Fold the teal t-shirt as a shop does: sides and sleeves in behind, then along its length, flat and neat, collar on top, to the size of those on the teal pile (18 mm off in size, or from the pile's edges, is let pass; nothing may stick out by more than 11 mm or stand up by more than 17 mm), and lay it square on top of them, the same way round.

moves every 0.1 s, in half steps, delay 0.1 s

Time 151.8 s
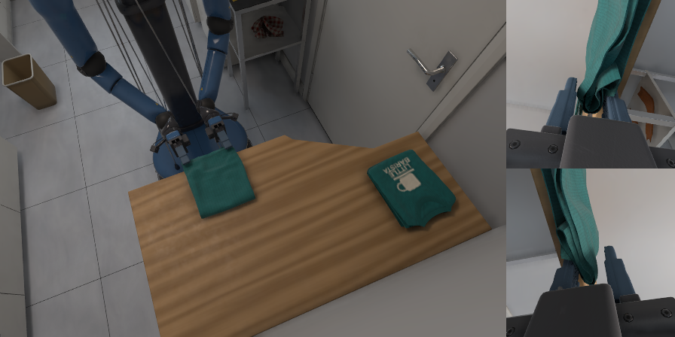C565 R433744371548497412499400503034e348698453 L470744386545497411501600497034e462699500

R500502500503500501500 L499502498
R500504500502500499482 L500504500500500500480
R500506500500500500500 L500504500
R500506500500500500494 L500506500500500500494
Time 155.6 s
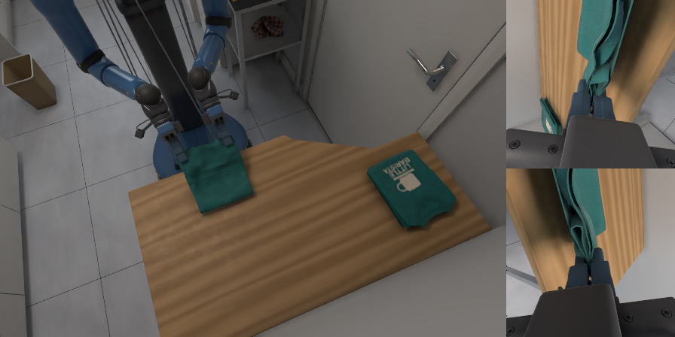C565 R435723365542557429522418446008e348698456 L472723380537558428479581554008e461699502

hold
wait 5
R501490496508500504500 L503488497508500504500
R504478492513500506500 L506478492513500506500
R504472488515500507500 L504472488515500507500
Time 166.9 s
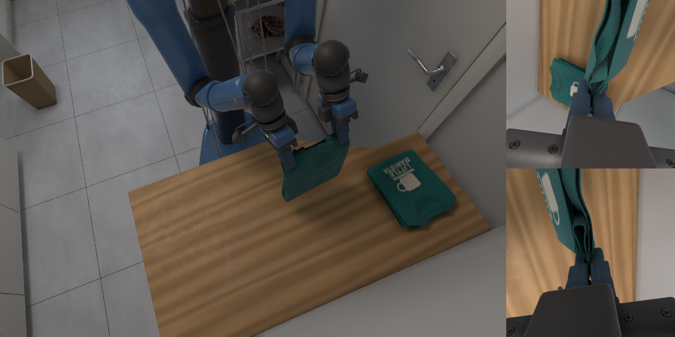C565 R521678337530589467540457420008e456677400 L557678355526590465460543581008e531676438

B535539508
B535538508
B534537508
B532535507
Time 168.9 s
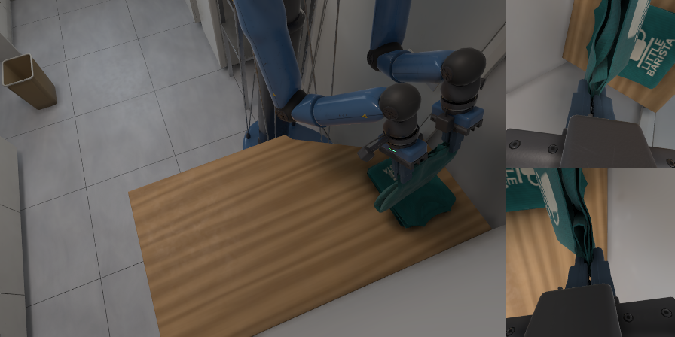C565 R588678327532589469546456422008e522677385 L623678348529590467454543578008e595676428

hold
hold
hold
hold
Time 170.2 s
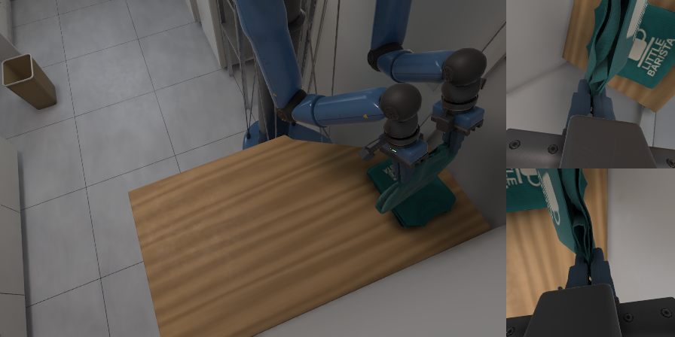C565 R588678327532589469546457422008e522677385 L623678348529590467454543578008e595676428

hold
hold
hold
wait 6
R501500504 L501500504
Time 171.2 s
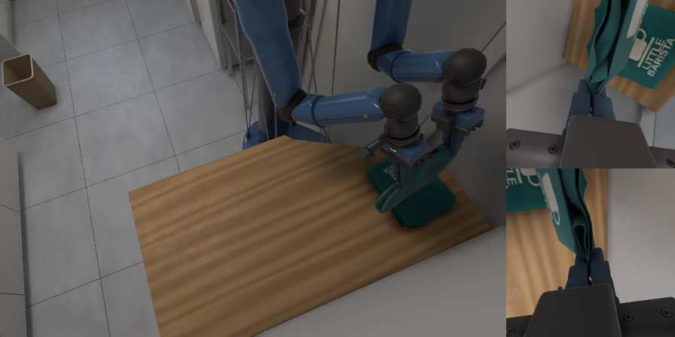C565 R588678327532589469546457422008e522677385 L623678348529590467454543578008e595676428

R502500506 L502500506
R501498510 L503498509
R503498514 L503498514
R506498517 L504498518
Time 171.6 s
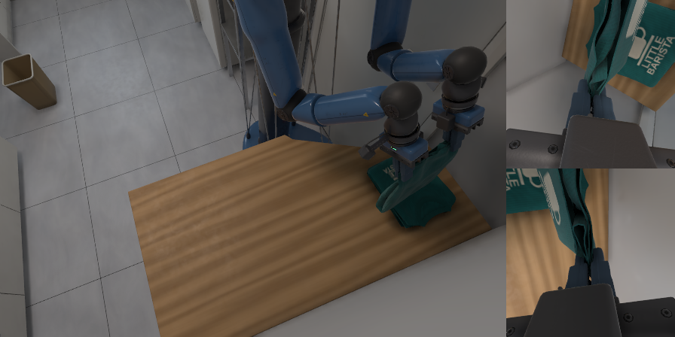C565 R589678329532589469546456422008e522677386 L624678349528590467454543578008e595676429

R507500519500502500500 L507500519500502500500
R506500523 L507500521
R507500527 L509498525
R508500529 L509500526
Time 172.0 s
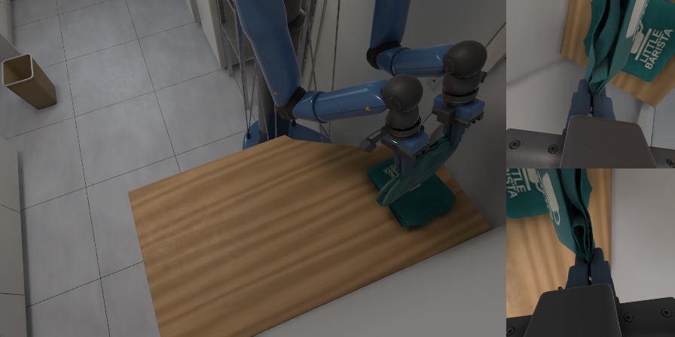C565 R591678334532589468545456422008e522677388 L625678354528590467455543578008e595677433

R508500529 L510500528499502498500
R509500533500502500500 L509500531
R508500535 L509502533
R508500535 L509502533
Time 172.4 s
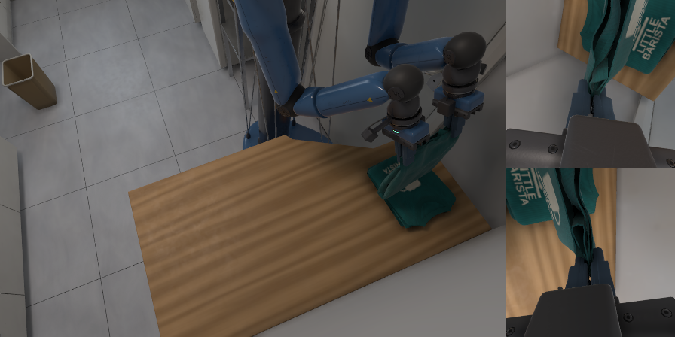C565 R592678341531589468544456422008e522678391 L627678361529590466456544578008e595679438

R508502535500502500500 L507502533500502500500
R506504536 L507502533
R504504535 L506504534
R504504535 L505506532500502500500
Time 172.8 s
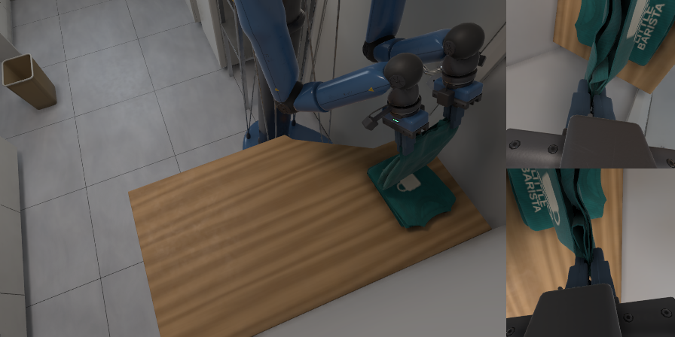C565 R594679349531589467543456421008e521679394 L629679368528590466457544579008e594681444

R501506534502502499500 L502506531
R499508532 L500506530
R498508530502502499500 L499508528503502501500
R497508529 L497510527
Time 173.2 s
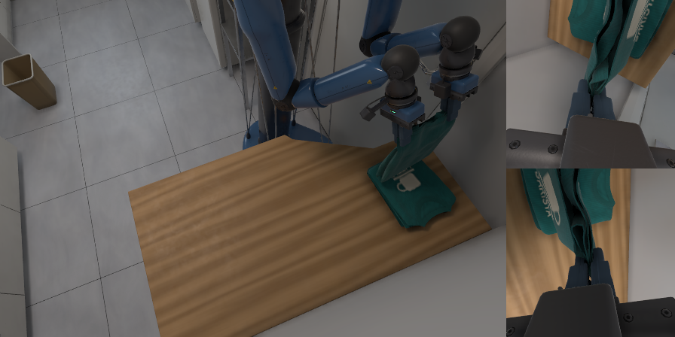C565 R594681355531589468542457420008e519680396 L629681374528590465458544579008e593682449

R495510527501502502500 L496510525
R494512525 L495510523501502502500
R493510524503502501500 L495510521
R493508522 L495510521502502499500
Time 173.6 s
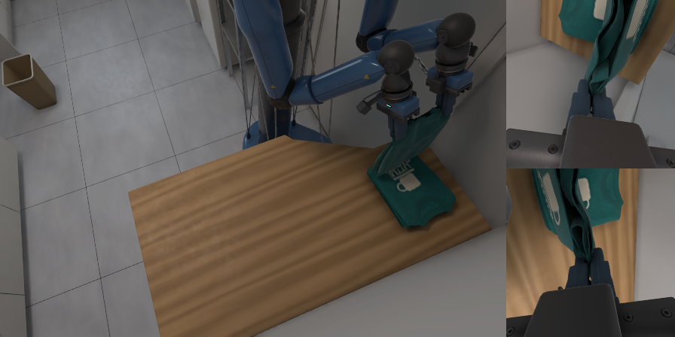C565 R593683362530590468541458419008e516681399 L628683380526590466458542580008e591683456

R492510520 L493510517
R493510517 L493508515503500501500
R495506515503502501500 L494506513
R496506512 L498506511
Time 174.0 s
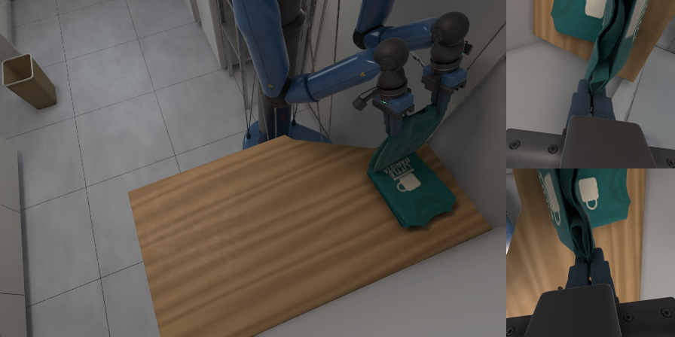C565 R592685365529590468541458419008e514681401 L627685383526591467459541581008e589683459

R497506510 L497506510500502500500
R498504507 L498504507
R498502505 L498502505
hold
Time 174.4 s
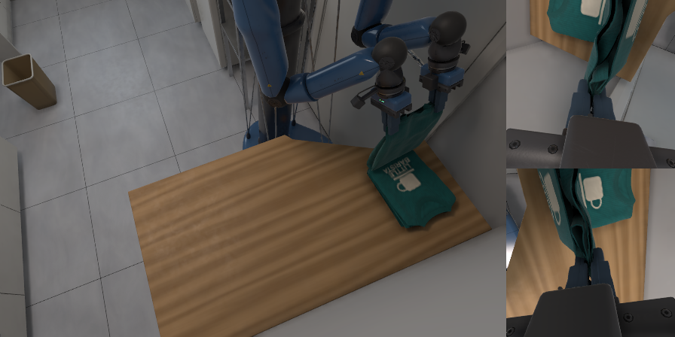C565 R591686367529591469541459418008e512681401 L627686385525591467460541582008e588683462

hold
hold
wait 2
R500504500 L500506500503500501500
R500510500503500501500 L500512500
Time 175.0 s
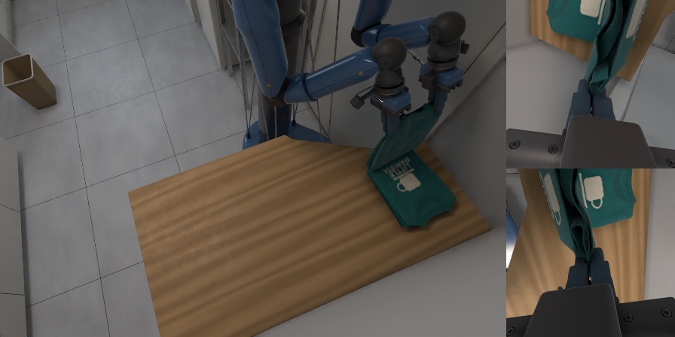C565 R591686367529591469541459418008e512681402 L627686385525591467460541582008e588683462

R499512498 L499512498503500501500
R499510496 L499512496503500501500
R501510496503500501500 L500510494503500501500
R502508493 L504508492505500502500
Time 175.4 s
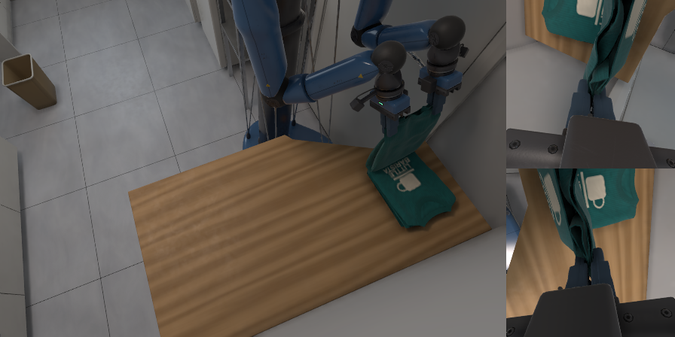C565 R591689367528591470541461418008e512682401 L627689384524592469459539583008e588683462

R504506488503500501500 L507506489
R507506485504500501500 L507504485503500501500
R510504481504500501500 L510504481503500501500
R511502477503500503500 L512504479503500501500
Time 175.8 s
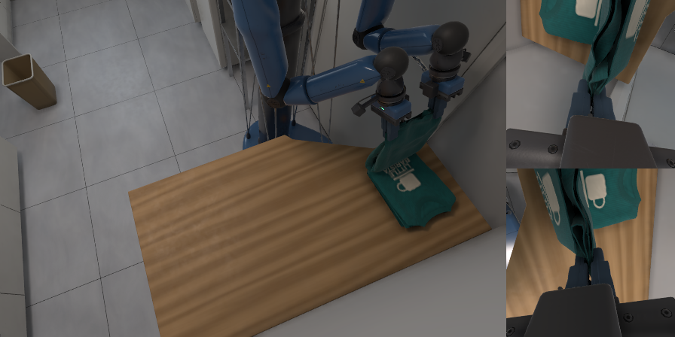C565 R592691364527592473541463417008e514681400 L628691381523593471459536584008e590683458

R512502475503500503500 L512502475503500501500
R515502471 L513502472503500503500
R515506471503500501500 L515504469505500502500
R513506472505500502500 L515506471
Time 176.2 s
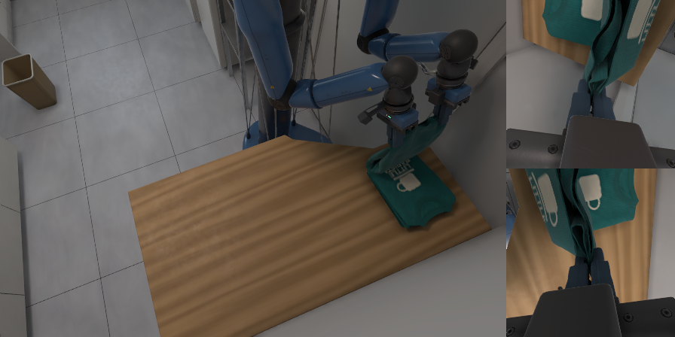C565 R595691358526593475542466416008e518680397 L631692376521594474458533585008e593682450

R513508472505500502500 L513508472504500501500
R513510472505500502500 L512510475505500502500
R512512475505500502500 L512512475506500504500
R511514477507500502500 L513516476508500504500
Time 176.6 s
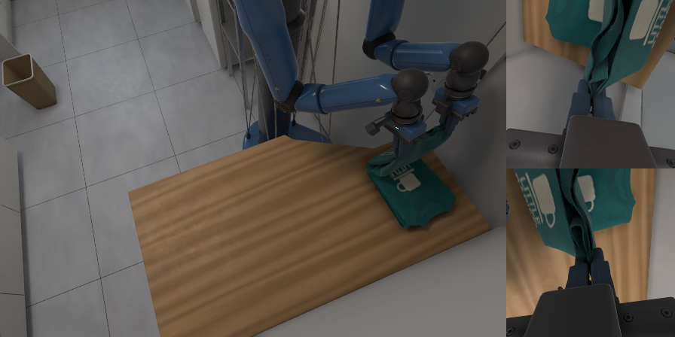C565 R598694352524595479543470414008e523678393 L634694369520595477458529586008e596680444

R511516477508500504500 L511516477508500504500
R511518477508502506500 L509518478508500504500
R510518480508500504500 L510520480508500504500
R509520482508500504500 L510518481508500506500
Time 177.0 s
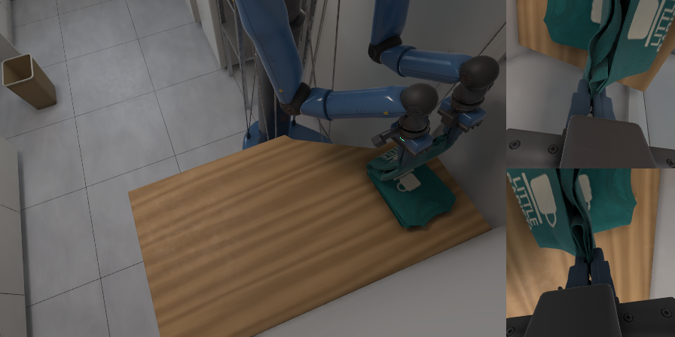C565 R601698347521597485543477413008e526676389 L637698364517597483457522587008e599679438

R509520482510500505500 L509518482510500505500
R509518482510500505500 L507520483510500505500
R509518482510500505500 L507518483510500505500
R507518485510500505500 L507518485510500505500
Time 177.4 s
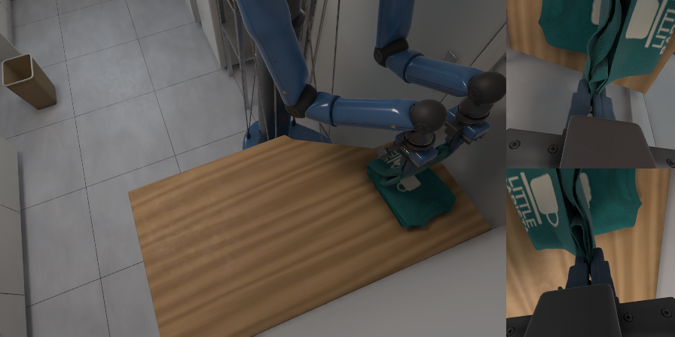C565 R603702343518598491544484411008e529675386 L638702361514599490456515589008e601677433

R507516485510500505500 L507516485508500504500
R505514485508500504500 L507514485508500504500
R506514487508500504500 L508514487510500505500
R506512487508500504500 L506512487508500506500
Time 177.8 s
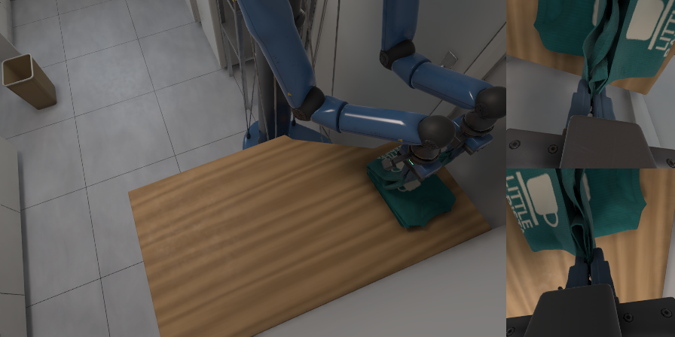C565 R604706339514599498544492411008e532672382 L640706357510599497456507589008e604674428

R504506492505500502500
hold
hold
hold
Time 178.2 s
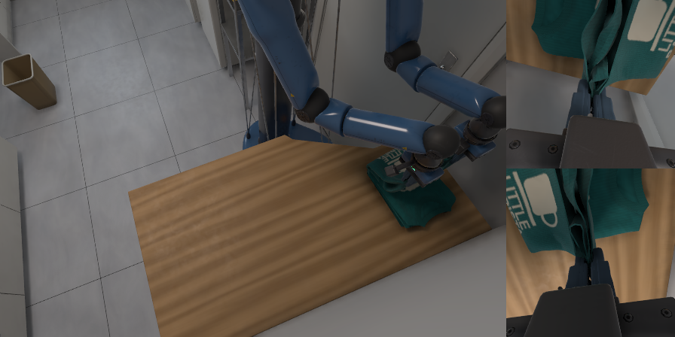C565 R605708338512599502544497410008e534671380 L641708355508600501456503590008e605673425

hold
L500500500
L500500500502500499500
R499500498 L501500497
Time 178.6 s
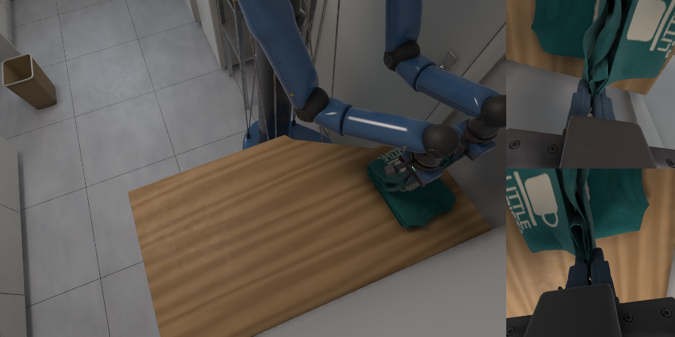C565 R605707338512599502544497410008e534671380 L641708356508600501455503590008e605673425

R502502493504500501500 L502502493503500501500
R505504490508500504500 L505506490505500502500
R506506487508500504500 L506506487508500504500
R507510485508500504500 L507508485508500504500
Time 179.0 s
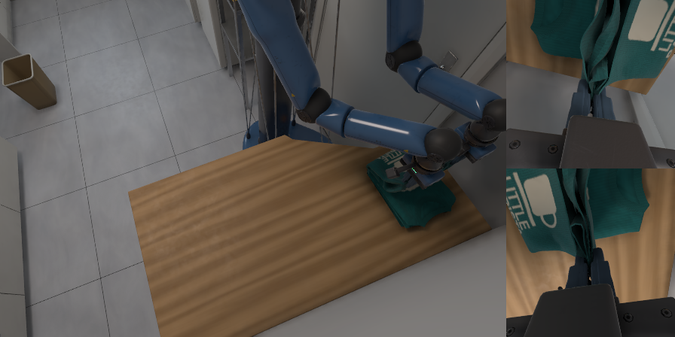C565 R606708336511599506544501410008e537669377 L642708354507600504455499590008e607670421

R509510484510500505500 L507510485510500503500
R507510485511500507500 L507512485512500504500
R507512485511500507500 L509512482513502506500
R507514485513500506500 L507514485511500507500
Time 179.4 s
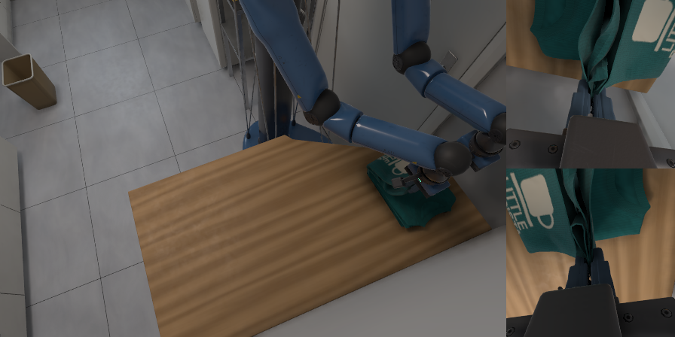C565 R608711333506599513544509411008e541664372 L643711350504599513456490589008e610665414

R507516485513500506500 L507514485511500507500
R507516483512500504500 L507516485513500506500
R507516485510500505500 L507518485510500505500
R507518485508500506500 L507518485508500504500
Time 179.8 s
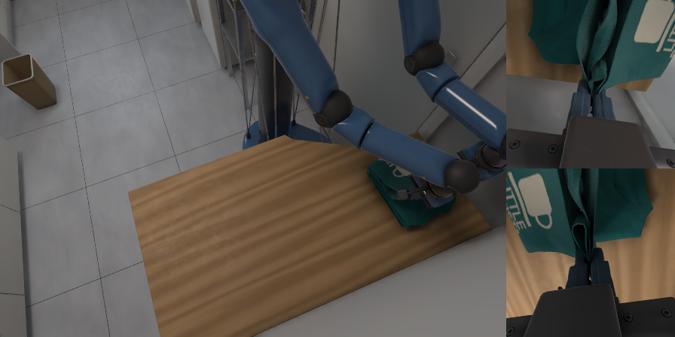C565 R609715329502597523544520412008e547656365 L645715347499598522457480588008e613658406

R506518487507502502500 L508516487508500504500
R506516487504502501500 L507516489
R506516487 L505516490
R505516490 L505516490
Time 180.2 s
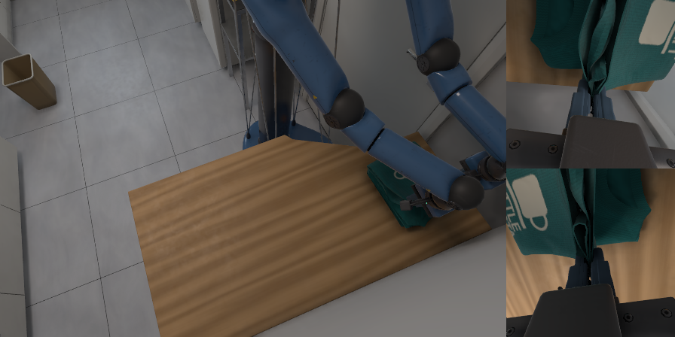C565 R611718326500596528543525413008e550651361 L647718344496596526457475587008e616653401

R504516492 L505514490
R504514492497500499500 L504514492497500499500
R504512492 L504512492
R504510492497500499500 L502512493497500499500
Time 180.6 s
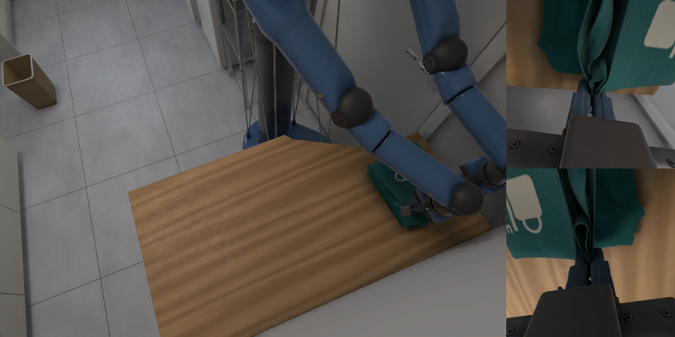C565 R612722324500596527543524413008e553646358 L648722342497597525457476587008e617648398

R502504495
hold
L500498500
hold
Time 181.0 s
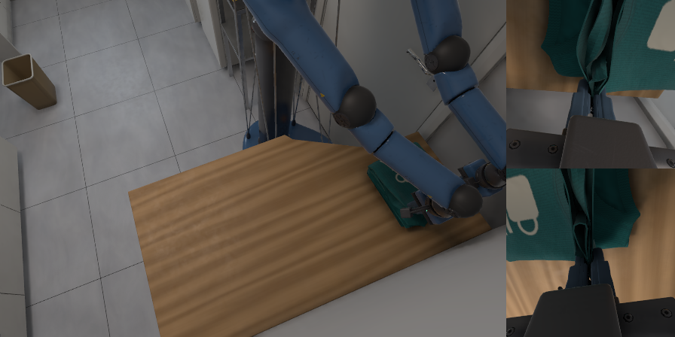C565 R612723323501597526543523413008e553645358 L648724341497597524457477587008e617648398

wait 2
R501504497497500499500 L503504497497500499500
R502508495495500498500 L504508494495500498500
R504510492493498498500 L504510494495500498500
R506510492493498498500 L504510492493500498500
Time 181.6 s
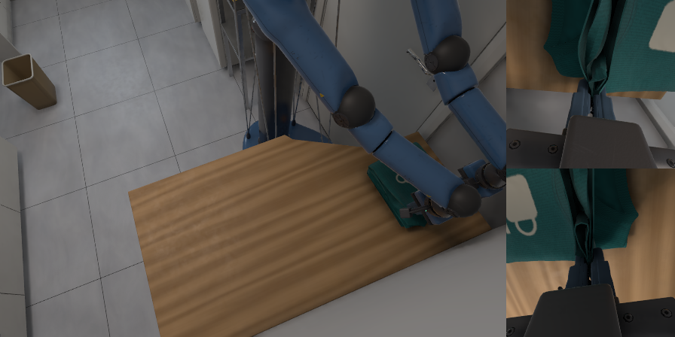C565 R612724323502597524543521412008e553646358 L648725340498597523457479588008e617648398

R506512492492500496500 L504512492493500498500
R504514492492500496500 L506514492492500496500
R502514493492500496500 L504512492492500496500
R502512495494500496500 L502512495494500496500
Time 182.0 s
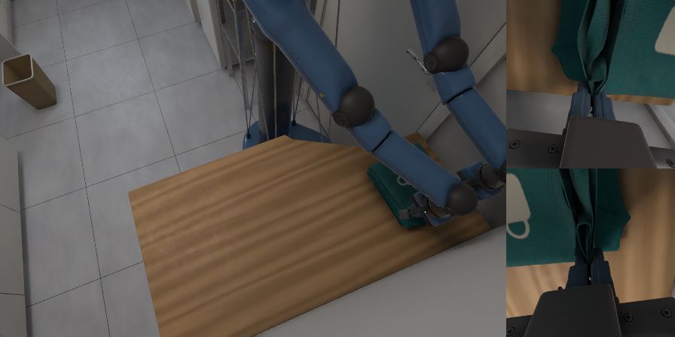C565 R613727321503598519544515412008e553646359 L650727338500598518457484589008e617649398

R502512495495500498500 L502512495495500498500
R502510495495500498500 L501510496495500498500
L501504497
hold
